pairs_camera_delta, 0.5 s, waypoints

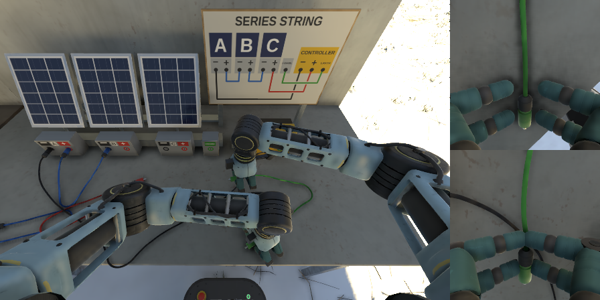R 53 99 602, 0 63 78, 23 76 -61, 0, tips 19 -5 107, 19 5 107, -19 12 107, -19 -12 107. L 95 265 536, -1 63 78, 51 67 -54, 23, tips 19 20 108, 19 -19 108, -19 -19 107, -19 19 107. Base. Head 0 51. Camera 1460, 0 -63 -78

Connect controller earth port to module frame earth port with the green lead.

R: position x=+0 y=+0 z=+0 thumb thumb_x=+0 thumb_y=+15 thumb_z=-15 index index_x=+0 index_y=-21 index_z=-26 middle middle_x=+0 middle_y=-24 middle_z=-27 ring ring_x=+0 ring_y=+23 ring_z=-25 | L: position x=+0 y=+5 z=+6 rotation rx=-0.1 ry=+0.2 rz=-0.6 grip=-7 thumb thumb_x=+0 thumb_y=-4 thumb_z=+2 index index_x=+0 index_y=+4 index_z=+2 middle middle_x=+0 middle_y=+4 middle_z=+2 ring ring_x=+0 ring_y=-4 ring_z=+2 | base forward=+0 left=+0 turn_left=+0.0
